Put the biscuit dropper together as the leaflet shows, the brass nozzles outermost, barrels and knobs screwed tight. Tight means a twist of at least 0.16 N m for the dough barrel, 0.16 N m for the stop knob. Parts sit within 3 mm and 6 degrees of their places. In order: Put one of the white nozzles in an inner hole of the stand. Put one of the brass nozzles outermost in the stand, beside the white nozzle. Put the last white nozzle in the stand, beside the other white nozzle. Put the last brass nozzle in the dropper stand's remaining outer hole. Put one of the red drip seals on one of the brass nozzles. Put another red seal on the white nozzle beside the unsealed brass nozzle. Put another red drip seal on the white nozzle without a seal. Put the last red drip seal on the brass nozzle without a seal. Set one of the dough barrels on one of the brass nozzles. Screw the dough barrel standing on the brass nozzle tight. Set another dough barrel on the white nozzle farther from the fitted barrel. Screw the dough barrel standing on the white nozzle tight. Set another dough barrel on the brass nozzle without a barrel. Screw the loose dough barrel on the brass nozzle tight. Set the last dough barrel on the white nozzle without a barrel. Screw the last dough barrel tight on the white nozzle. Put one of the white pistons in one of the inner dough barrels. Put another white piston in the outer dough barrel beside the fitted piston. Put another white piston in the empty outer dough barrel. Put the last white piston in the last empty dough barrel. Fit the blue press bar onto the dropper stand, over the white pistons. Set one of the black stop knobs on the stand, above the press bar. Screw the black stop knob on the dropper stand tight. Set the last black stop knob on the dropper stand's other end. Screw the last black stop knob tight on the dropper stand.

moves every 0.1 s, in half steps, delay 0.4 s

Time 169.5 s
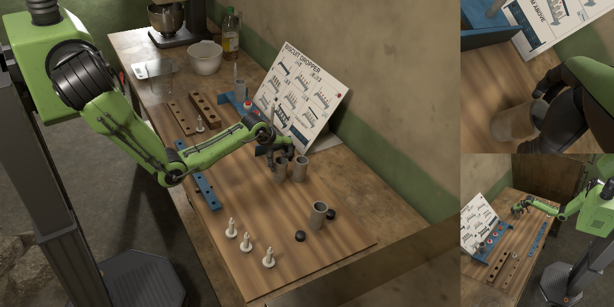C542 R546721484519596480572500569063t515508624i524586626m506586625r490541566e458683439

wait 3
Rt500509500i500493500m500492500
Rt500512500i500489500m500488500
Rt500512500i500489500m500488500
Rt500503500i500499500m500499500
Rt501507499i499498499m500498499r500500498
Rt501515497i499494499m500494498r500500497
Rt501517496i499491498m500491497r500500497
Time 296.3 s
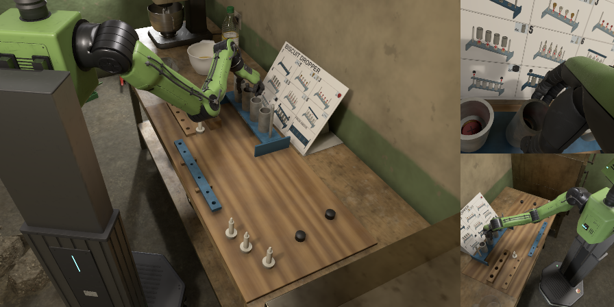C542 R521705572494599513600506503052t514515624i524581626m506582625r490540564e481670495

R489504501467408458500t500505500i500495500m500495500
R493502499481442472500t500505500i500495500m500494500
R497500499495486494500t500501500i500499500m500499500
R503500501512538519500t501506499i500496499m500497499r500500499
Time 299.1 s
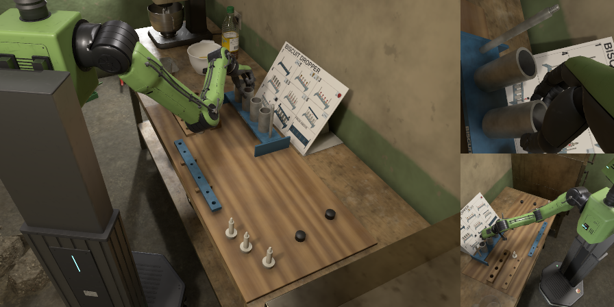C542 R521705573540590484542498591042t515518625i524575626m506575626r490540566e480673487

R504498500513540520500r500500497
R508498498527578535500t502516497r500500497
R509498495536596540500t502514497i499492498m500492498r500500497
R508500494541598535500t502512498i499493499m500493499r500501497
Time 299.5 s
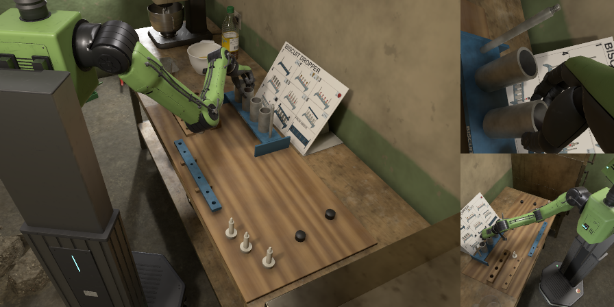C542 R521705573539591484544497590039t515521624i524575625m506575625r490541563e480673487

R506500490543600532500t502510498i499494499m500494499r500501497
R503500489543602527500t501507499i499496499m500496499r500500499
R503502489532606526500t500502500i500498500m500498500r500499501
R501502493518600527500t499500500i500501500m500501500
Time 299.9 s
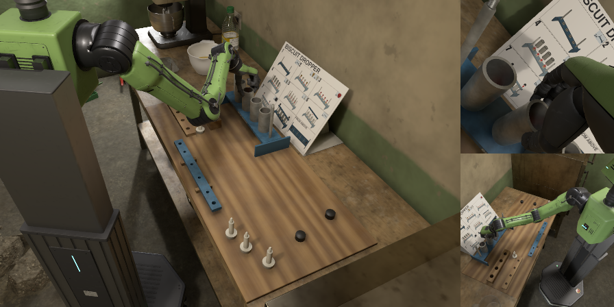C542 R521705573504600494589499545039t515520624i524574626m506574625r490541559e481671492

R499500498509564518500t499499500i500502500m500502500
R498498501502516504500t500498500i500503500m500503500
R499498498495458489500t500496500i500504500m500503500
R498498501487414475500t500494500i499505500m500506500r500500504
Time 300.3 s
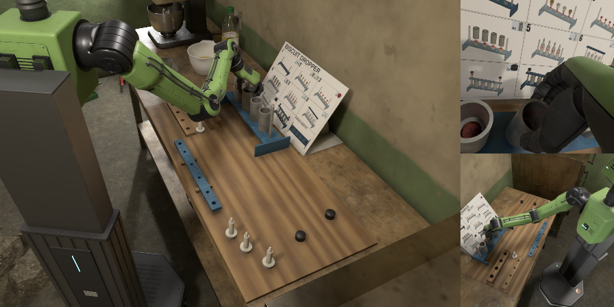C542 R521706572491597521595515473042t515518625i524575626m506576625r490540558e480669498

R498498505475398473500m500503500r500500505
R496498509462398475500r500500505
R492500511456400471500r500500504
R491502509458400467500t500506500i500496500m500496500
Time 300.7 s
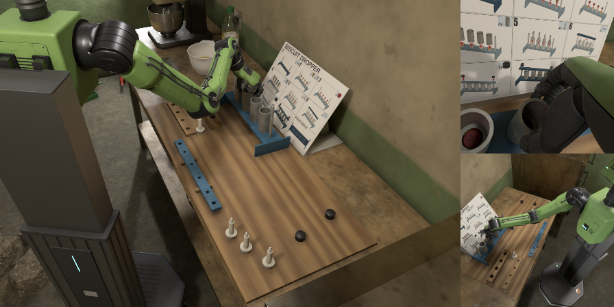C542 R521706572493598516599508494050t515515625i524580626m506580625r490540559e481670494

R489502505462402461500t500505500i501495500m500495500
R489504501466408459500t500505500m500495500
R493502499479442473500t500504500i500494500m500495500
R497502499496486493500t500504500m500495500
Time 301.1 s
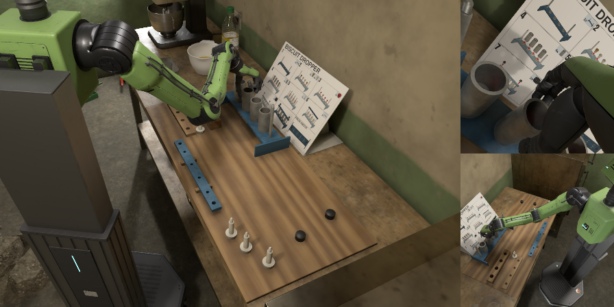C542 R521705573514598487577497563053t515513625i523581626m506581625r490540565e481671491

R503500501514538518500t500502499i500498499m500498499
R506498499526578538500t501508499i499495499m500496499r500500498
R507498496537596542500t502515497i499493499m500494498r500500497
R506498495541598535500t503517497i499491499m500492498r500500497
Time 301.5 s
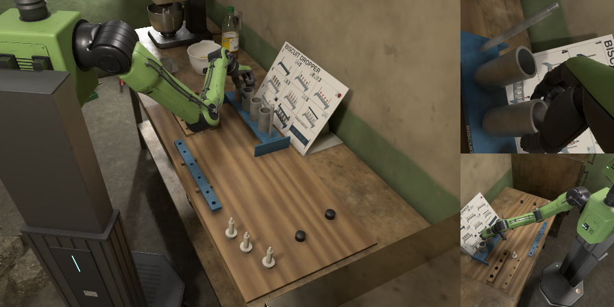C542 R521705572540590484543498590043t515519625i524577626m506576626r490540566e480673487

R507498492543600532500r500500497
R504500491543602527500t502513498
R503500492532604526500t500504499i500497500m500498500r500500501
R502500495518600527500t499500500i500501500m500502501
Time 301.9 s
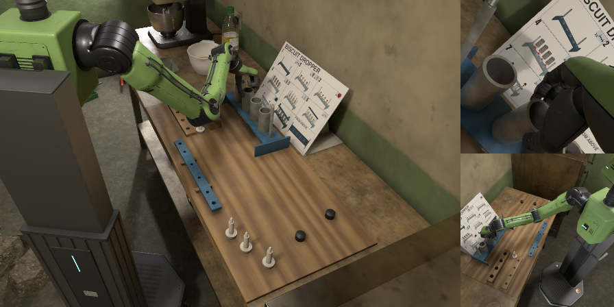C542 R521706572504600494589499545039t514521624i524575626m506575625r490540563e481671492

R499500498509564518500t499499500i499503500m500503501
R498498501502516504500t501498500i499504500m500504500
R500498500495460489500t501496500i500505500m500504500
R499498503488416477500t501494500i500504500m500505500r500500502
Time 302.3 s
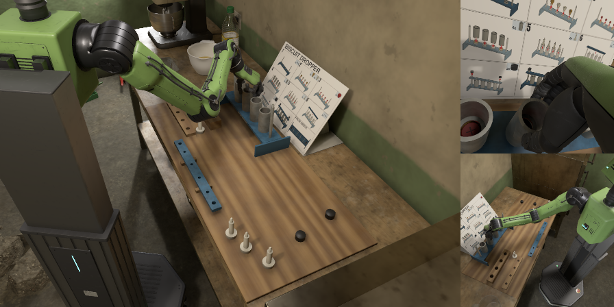C542 R521706572491597521595515473041t513519624i524575626m506575625r490540563e480669498

R498498505475398473500t501495500m500503500
R495500507461396473500r500500502
R494502510456400471500t501499500
R491502509457402468500t501505500i500496500m500496500r500500501
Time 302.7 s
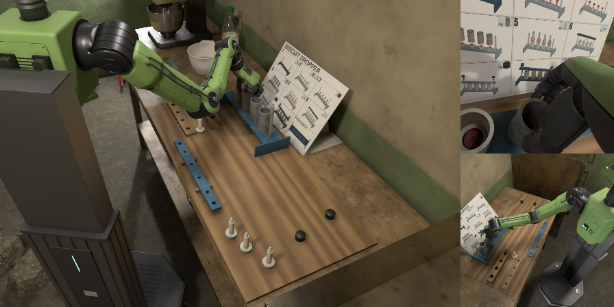C542 R521706572493598516599508493050t514515624i524581626m506580625r490540564e481670495

R489502505462402461500i500495500m500495500
R489504501467408458500t500505500i500495500m500495500
R493502499481442472500t500504500i500494500m500495500
R496500500495486494500t500504500i500499500m500495500
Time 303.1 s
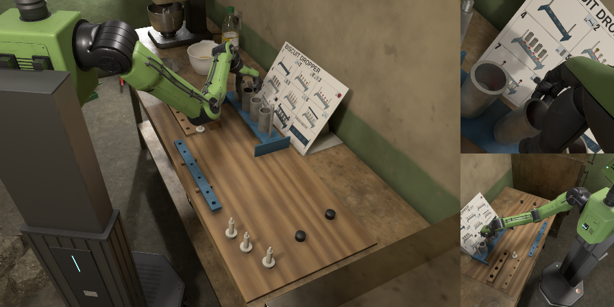C542 R521706573514598487578498563052t515513625i524581626m506581625r490540566e481671491

R503500501512536519500t500501499i500497499m500499499
R505498502528578537500t501508499i499494499m500496499r500500498
R507498496537596542500t502516497i499491499m500492498r500500497
R507498492541598535500t502519496i499490498m500491497r500500497
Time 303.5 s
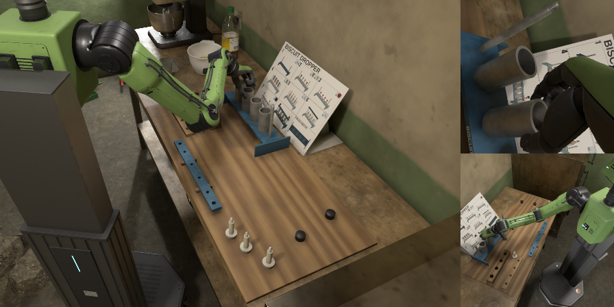C542 R521706572540590484543497590043t515519625i524577626m506576626r490540566e480673486

R506498490542598530500t503519496i499489498m500489497r500500497
R504500491541602528500t502513498i499492499m500492499
R503500492533606528500t500504499i499497499m500498500r500500501
R499500494520600526500t499500500i500501500m500502501
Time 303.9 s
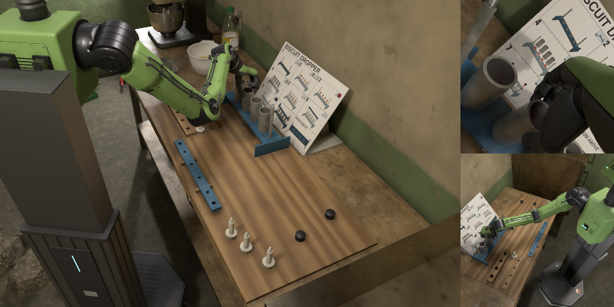C542 R521706573508599491585498553039t514521624i524575626m506575625r490540564e481671491

R499500498508564516500t499499500i499503500m500504501
R500498500502516504500t500498500i500504500m500504500
R500498500495460489500t501496500i500504500m500504500
R499498503486416478500t501494500i500504500m500504500r500500501
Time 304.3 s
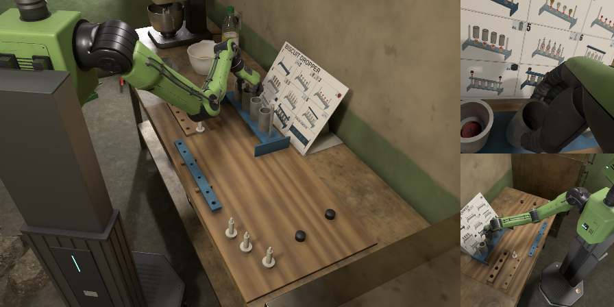C542 R521706572491597521595515473041t515519624i524575625m506575625r490540563e480669498

R498498505473398473500r500500502
R495498507463396472500r500500502
R492500511458398470500
R491502509457402468500t500505500i500496500m500496500r500500501
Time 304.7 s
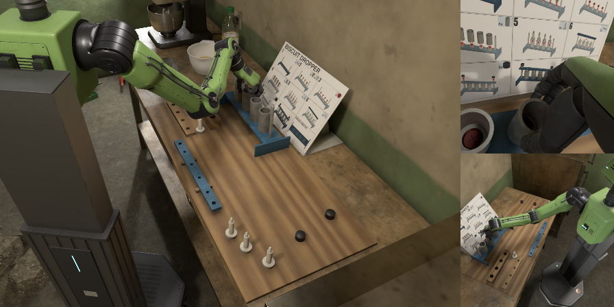C542 R521706572493598516599509493050t515515624i524580625m506580625r490540563e481670495

R489504505460402462500i500495500m500495500
R489504501467408458500t500505500i500495500m500495500
R491502500481442472500t500504500i500495500m500495500
Rt500504500i500495500m500496500
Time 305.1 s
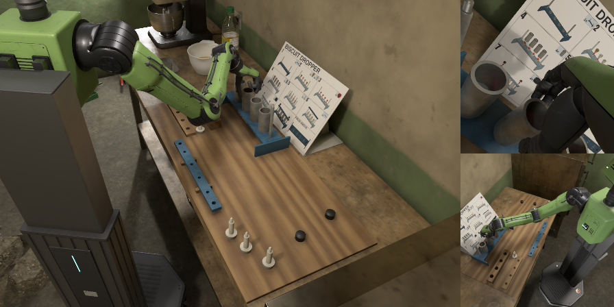C542 R521706573514598487577497563052t515513624i524581625m506580625r490540565e481671491

Rt500502500i500498500m500499500
R498502501500500500500t501509498i499495499m500496498r500500498
R497500499t502516496i499492498m500493497r500500497
R499500498502506504500t502517496r500500497
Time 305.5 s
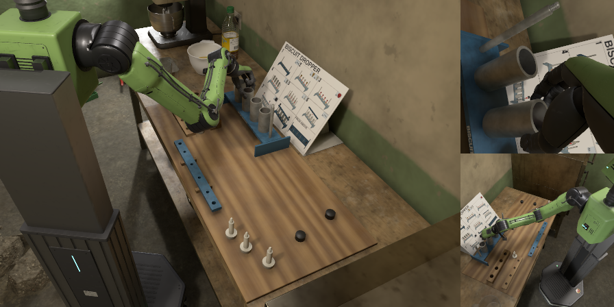C542 R521706572540590484542497591042t515518625i524576626m506576626r490540566e480673486

R503498501513540520500t502517496i499490498m500490498r500500497
R505496502526578538500t502517496i499489498r500500497
R508496498536596540500t502518496r500500497
R506498495543600536500r500501497
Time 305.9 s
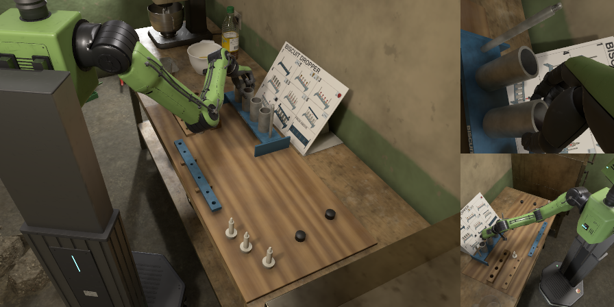C542 R521706572539591484544497590039t515521624i524575625m506575625r490540563e480673486

R505498493545600531500t504517496r500501497
R503498492543602527500t503513498i499493499m500493499
R503500492533606528500t501504500i500498500m500498500r500499501
R501500497518600527500t499499500i500501500m500501500r500499502
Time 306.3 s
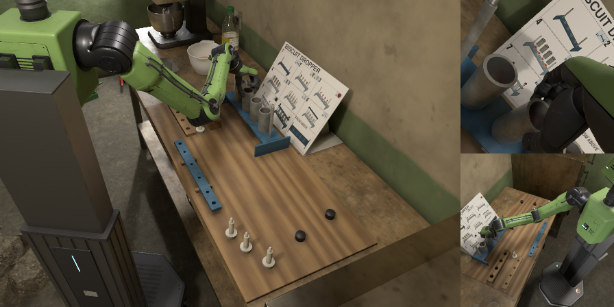C542 R521706572504600495589499545039t513521624i524574625m506574625r490541559e481671492

R498500501507564519500t499499500i500502500m500503500
R498500501502516504500t500498500i500504500m500503500
R499500498495458489500t501497500i500504500m500503500
R498500501488414477500t501495500i499505500m500505500r500500503
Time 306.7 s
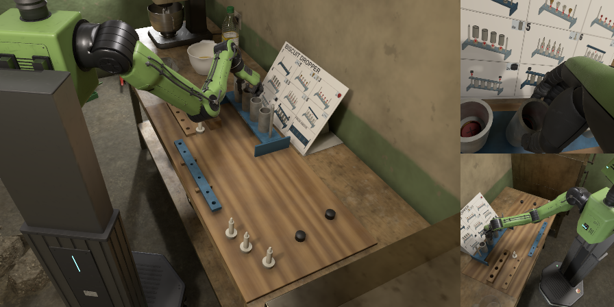C542 R521706572491597522595515473041t513519624i524575625m506575625r490540559e480669498

R498498505475398473500i499503500m500503500r500500505
R496498509461398473500t501497500r500500505
R492500511456400471500
R489502510456400467500t501505500i500496500m501497500r500500502
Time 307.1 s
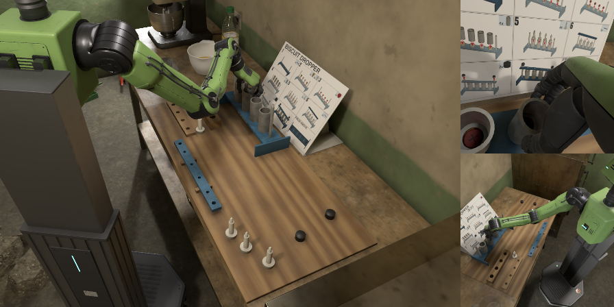C542 R521706572493598516599508494049t514515624i524580625m506580625r490540560e481670494

R488502504462402461500i500495500m501496500
R488504499467410458500t500505500i500495500m500496500
R493502499481442472500t500504500i500495500m500496500
Rt500504500i501500500m500501500
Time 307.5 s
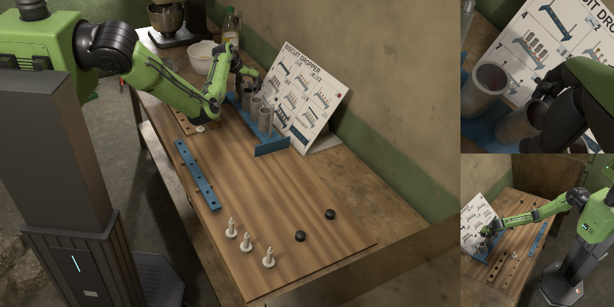C542 R521706573514598487577498564052t515514624i523581625m506580625r490540565e480671491

Ri500498500m500499500
Rt501510498i499494499m500495499r500500497
Rt502517496i499491498m500491498
R500500500500500500500t502518496i499491498r500500497
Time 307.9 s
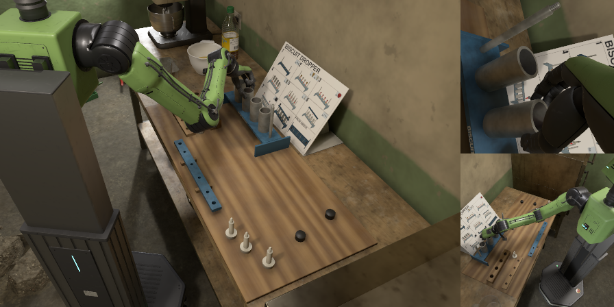C542 R521706572540590484542497591043t515519624i524577625m506577625r490540566e480673486

R503500501505518509500t503525493i499487498m499488497r500500497
R504498500515548524500t503527492m499487496
R507498501525570532500t503529491i498484497m499484496r500500497
R508498498531578534500t503529491i498483496r500501497
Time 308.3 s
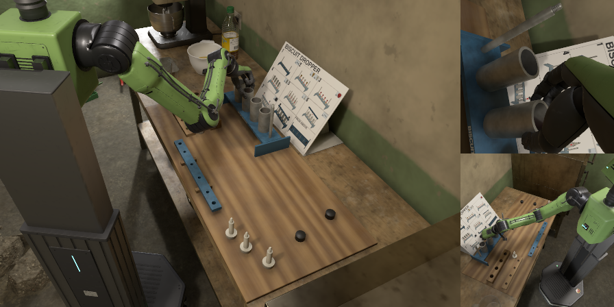C542 R520706572540590484542497591039t515521624i524575625m507576625r490540563e480674486

R508498494533580530500m500485496
R507500492535580525500t503528491i499485496r500501498
R504500491534580523500t503527492i499486497m500487497r500501498
R503500492533582521500t502526492i498487497
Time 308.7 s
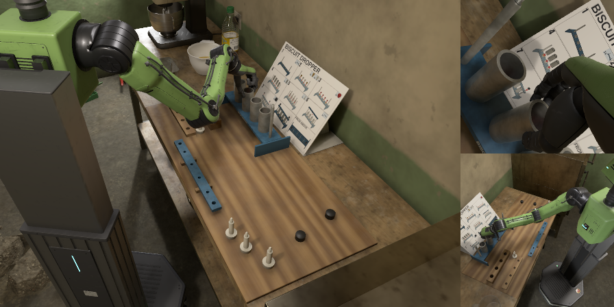C542 R521706573517598486573497568038t514522624i524574625m506575624r490540560e480672490

R501502493527584522500t501525493m500488497r500501499
R500500496517586525500t501524494i498488498m500489498r500501499
R498500496508568520500t501523494i498489498m500490499
R497500499503534510500i499491498m500492499
